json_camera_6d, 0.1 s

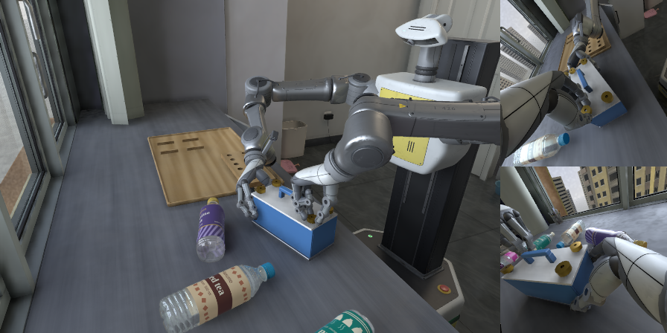R 48 106 889, 52 79 -32, -77 27 -58, 86, tips 10 -1 134, 25 105 137, 7 97 135, -11 46 60. L 137 106 728, 0 91 42, 65 32 -69, 15, tips 16 -35 134, 26 -66 135, 6 -66 135, -11 -47 60. Base. Camera 521, 0 -90 -43
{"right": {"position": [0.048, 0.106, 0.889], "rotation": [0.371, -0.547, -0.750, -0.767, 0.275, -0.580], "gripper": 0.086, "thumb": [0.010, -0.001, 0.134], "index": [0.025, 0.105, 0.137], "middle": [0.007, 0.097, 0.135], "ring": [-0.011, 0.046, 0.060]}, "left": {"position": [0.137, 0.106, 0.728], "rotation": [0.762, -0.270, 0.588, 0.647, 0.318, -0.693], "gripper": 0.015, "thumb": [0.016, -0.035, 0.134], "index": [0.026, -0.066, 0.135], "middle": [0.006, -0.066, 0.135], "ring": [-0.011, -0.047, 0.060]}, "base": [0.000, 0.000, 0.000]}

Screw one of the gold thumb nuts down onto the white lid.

{"right": {"position": [0.049, 0.106, 0.889], "rotation": [0.373, -0.547, -0.749, -0.764, 0.277, -0.583], "gripper": 0.071, "thumb": [0.006, 0.031, 0.133], "index": [0.025, 0.095, 0.139], "middle": [0.007, 0.079, 0.133], "ring": [-0.011, 0.046, 0.060]}, "left": {"position": [0.136, 0.107, 0.729], "rotation": [0.977, -0.092, 0.193, 0.214, 0.417, -0.883], "gripper": 0.000, "thumb": [0.016, -0.051, 0.129], "index": [0.025, -0.060, 0.133], "middle": [0.006, -0.058, 0.132], "ring": [-0.011, -0.047, 0.060]}, "base": [0.000, 0.000, 0.000]}
